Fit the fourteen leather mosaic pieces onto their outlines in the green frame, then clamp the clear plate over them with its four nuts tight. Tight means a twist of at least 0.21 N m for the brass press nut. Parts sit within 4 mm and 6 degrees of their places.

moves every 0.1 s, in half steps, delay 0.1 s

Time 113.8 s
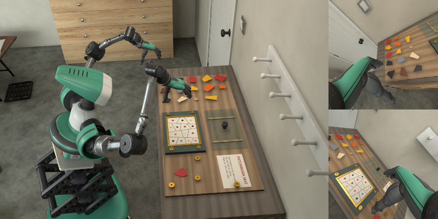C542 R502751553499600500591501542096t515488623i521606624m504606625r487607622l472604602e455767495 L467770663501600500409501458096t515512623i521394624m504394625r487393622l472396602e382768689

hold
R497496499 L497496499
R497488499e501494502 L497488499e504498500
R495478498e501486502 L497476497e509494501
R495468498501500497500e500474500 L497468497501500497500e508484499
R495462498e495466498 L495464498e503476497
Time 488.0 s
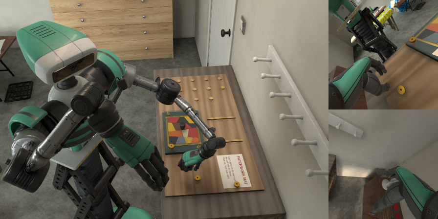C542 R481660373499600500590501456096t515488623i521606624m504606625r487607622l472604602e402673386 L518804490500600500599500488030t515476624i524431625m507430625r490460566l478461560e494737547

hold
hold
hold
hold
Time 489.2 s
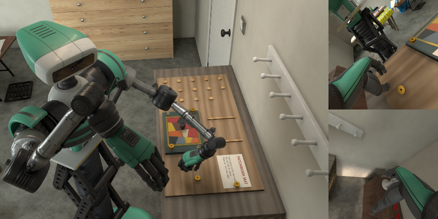C542 R481660374499600500590501456096t515488623i521606624m504606625r487607622l472604602e402673386 L518804490500600500599500488030t515476624i524431625m507430625r490460566l478461560e489745545

L500500500500496500500t500502500i500498500m499498500
L502498499500490500500
L503498501500480500500e504494516
L503500501500470500500
L505500502500454500500
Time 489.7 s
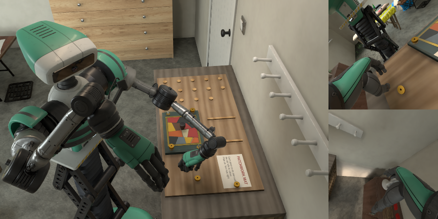C542 R481660374499600500590501456096t515488623i521606624m504606625r487607622l472604602e402673386 L518804490500600500600500498034t515477624i524429625m506429625r490460566l478461560e490744548

L507500501500440500500
L508500503499430498500
L508500503499428498500
L508498503500428500500
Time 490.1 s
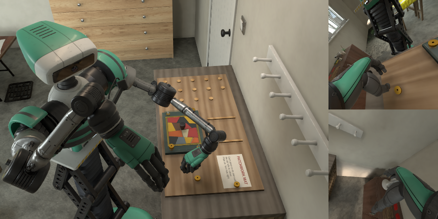C542 R481660374499600500590501456096t515488623i521606624m504606625r487607622l472604602e402673386 L520804490500600500589500546034t515478624i524429625m506429625r490460566l478461560e487748558

L508500503500426500500
L507500501499426498500
L507500501499426498500
L507500501500428500500
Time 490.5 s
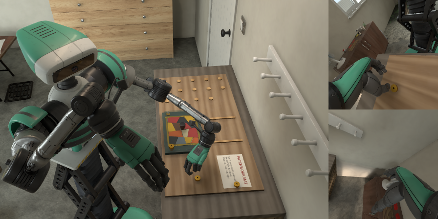C542 R481660374499600500590501456096t515488623i521606624m504606625r487607622l472604602e402673386 L522804491501600500553500585034t515478624i524429625m506429625r490460566l478461560e481750570

L505500502500428500500
L508500503500426500500
L508500503499426498500
L507500501499426498500
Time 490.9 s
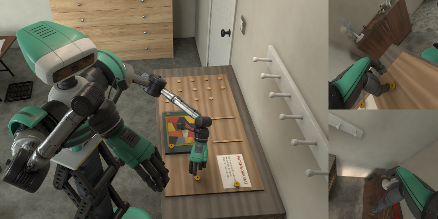C542 R481660374499600500590501456096t515488623i521606624m504606625r487607622l472604602e402673386 L524804492500600500504500600034t515478624i524429625m506429625r490460566l478461560e475751580

L506500500500426500500
L506500500500426500500
L509498501500426500500
L509498501499426498500e470530495
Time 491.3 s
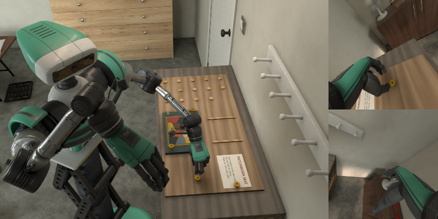C542 R481660374499600500590501456096t515488623i521606624m504606625r487607622l472604602e402673386 L525804492500600500453500588034t515478624i524429625m506429625r490460566l478461560e470752585

L507504501499430498500
L505532502500444500500
L504558500502460499500
L500564500503480501500
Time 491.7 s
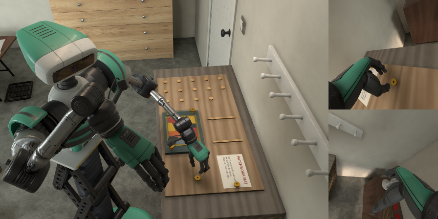C542 R480660374499600500590501456096t515488623i521606624m504606625r487607622l472604602e402673386 L526810492500600500422501563034t515478624i524429625m506429625r490460566l478461560e463760581

L500550500
L501532502
L501520502
hold
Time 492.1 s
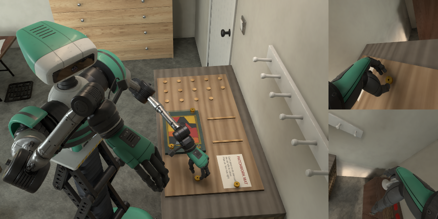C542 R481660374499600500590501456096t515488623i521606624m504606625r487607622l472604602e402673386 L527818492500600500420500561034t515478624i524429625m506429625r490460566l478461560e462762579

hold
L497500499
hold
hold
